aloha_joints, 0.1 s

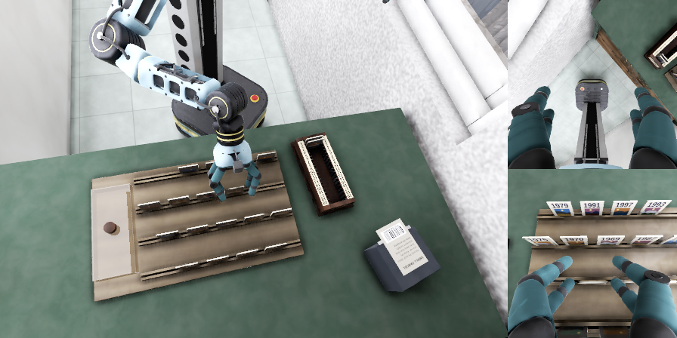R joints -18 56 21 109 33 -76 140, 447 -562 80, 41 -40 -82, -70 -71 0, 54, tips 19 -35 131, 19 35 131, -19 35 131, -19 -35 131. L joints 120 6 -99 64 -61 98 -32, 494 -4 336, 0 0 -100, 0 -100 0, 112, tips 19 66 131, 19 -66 131, -19 -66 131, -19 66 131. Torso joints 678. Base. Camera 556 -771 759, -14 38 -92, 84 54 10
[2.094, 0.106, -1.735, 1.122, -1.058, 1.707, -0.564, 1.00, 0.019, 0.066, 0.131, 0.019, -0.066, 0.131, -0.019, -0.066, 0.131, -0.019, 0.066, 0.131, -0.312, 0.985, 0.369, 1.895, 0.574, -1.333, 2.448, 0.48, 0.019, -0.035, 0.131, 0.019, 0.035, 0.131, -0.019, 0.035, 0.131, -0.019, -0.035, 0.131, 0.678, 0.000, 0.000, 0.000]

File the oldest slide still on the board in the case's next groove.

[2.094, 0.107, -1.735, 1.122, -1.058, 1.707, -0.564, 1.00, 0.019, 0.066, 0.131, 0.019, -0.066, 0.131, -0.019, -0.066, 0.131, -0.019, 0.066, 0.131, -0.310, 0.972, 0.346, 1.874, 0.556, -1.303, 2.447, 0.44, 0.019, -0.031, 0.131, 0.019, 0.031, 0.131, -0.019, 0.031, 0.131, -0.019, -0.031, 0.131, 0.678, 0.000, 0.000, 0.000]
